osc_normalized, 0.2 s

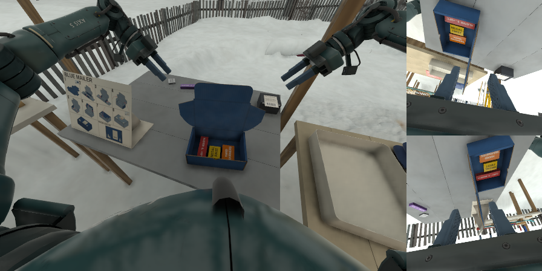R 581 -220 333, -3 64 -77, -100 -1 3, 50. L 586 214 332, -2 -63 -78, 100 -1 -2, 50. Base. Head 7 49. Camera 107 10 558, 65 8 -75, 13 -99 0

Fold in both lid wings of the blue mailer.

[-0.001, 0.000, -0.087, 0.000, 0.000, 0.000, 0.10, -0.001, 0.000, -0.087, 0.000, 0.000, 0.000, 0.10, 0.000, 0.000, 0.000, 0.000, 0.000]
